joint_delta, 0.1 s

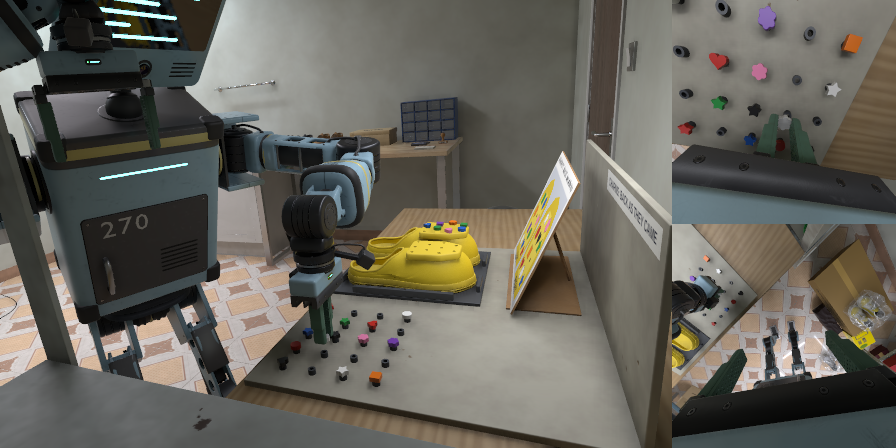R joints 139 26 -72 95 -63 115 -101, 419 -107 407, 0 0 -100, 0 -100 0, 110. L joints 108 30 -94 92 -96 83 -89, 528 135 55, 1 -1 -100, 48 -87 1, 17. Torso joints 425. Base. Camera 1091 -239 440, -77 58 -28, 62 78 -10

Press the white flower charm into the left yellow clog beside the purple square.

R500499500500500500501500 L532554502550527518493483
